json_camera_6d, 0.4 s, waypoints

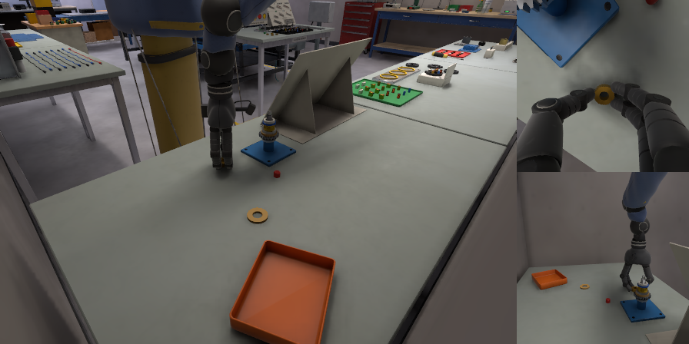R -94 -39 786, -1 83 56, 1 56 -83, 25, tips 0 -24 176, 15 23 178, -15 24 178. Base. Camera 425, 0 -83 -55
{"arm": {"position": [-0.094, -0.039, 0.786], "rotation": [1.000, 0.005, 0.014, 0.009, 0.555, -0.831], "gripper": 0.025, "thumb": [0.000, -0.024, 0.176], "index": [0.015, 0.023, 0.178], "middle": [-0.015, 0.024, 0.178]}, "base": [0.000, 0.000, 0.000]}

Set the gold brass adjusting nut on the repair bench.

{"arm": {"position": [-0.093, -0.039, 0.787], "rotation": [1.000, 0.005, 0.014, 0.009, 0.556, -0.831], "gripper": 0.030, "thumb": [0.000, -0.028, 0.176], "index": [0.015, 0.026, 0.178], "middle": [-0.015, 0.027, 0.178]}, "base": [0.000, 0.000, 0.000]}
